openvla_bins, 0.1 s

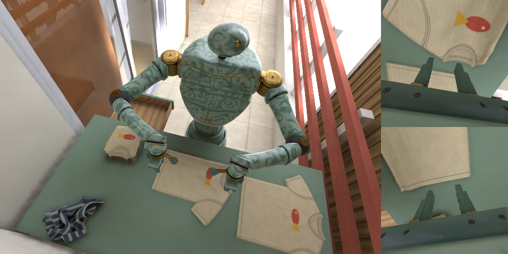R -146 180 948, -5 59 81, -26 78 -58, 42. L 169 258 917, -5 57 82, 26 -79 56, 42. Base. Camera 1811, 5 -57 -82

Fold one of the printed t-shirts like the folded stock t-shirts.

128 131 131 128 128 128 97 128 131 131 128 128 128 97 128 128 128
